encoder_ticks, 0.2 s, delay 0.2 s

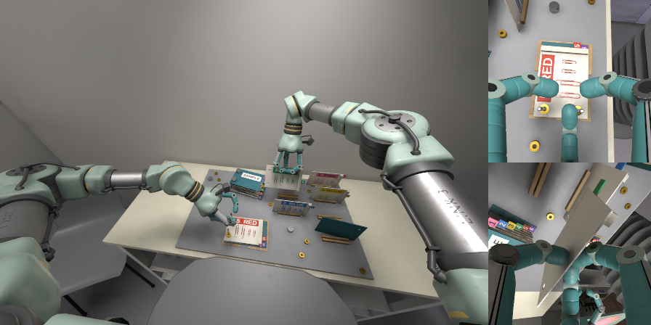R joints 98 6 -113 47 -96 118 -3, 563 -79 190, -35 1 -94, -94 0 35, 0, tips 0 -9 132, 5 5 132, -6 5 132. L joints 75 55 -96 123 -96 46 -100, 389 90 122, -1 -70 -71, -82 -40 41, 25, tips 0 20 132, 18 -11 133, -18 -10 133. Torso joints 367. Base. Camera 110 14 629, 74 11 -67, 15 -99 0
3168,2116,760,2584,960,3387,2018,0,0,-9,132,5,5,132,-6,5,132,2905,2677,961,3449,954,2572,913,25,0,20,132,18,-11,133,-18,-10,133,367,0,0,2048

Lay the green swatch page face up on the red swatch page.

3161,2135,801,2767,1036,3464,2143,14,0,9,117,-16,-9,108,16,-9,107,2700,2708,1136,3357,1333,2506,532,25,0,20,133,18,-11,133,-18,-10,133,367,0,0,2048
